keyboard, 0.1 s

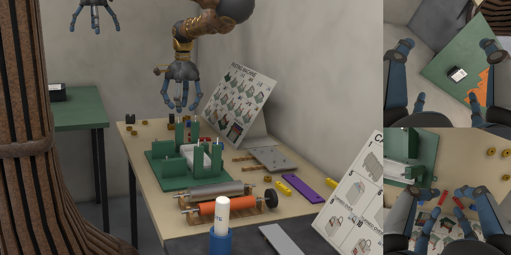R -28 450 1437, -1 100 -1, 21 1 98, 55, tips 0 -38 179, 37 0 178, 0 37 178, -37 0 179. L -468 222 1950, 0 100 0, 31 0 -95, 195, tips 0 110 179, 110 0 179, 0 -110 179, -110 0 179. Base. Camera 605, 1 35 94, 100 -2 0

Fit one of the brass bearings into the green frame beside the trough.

R> a6 f12 w19 e3
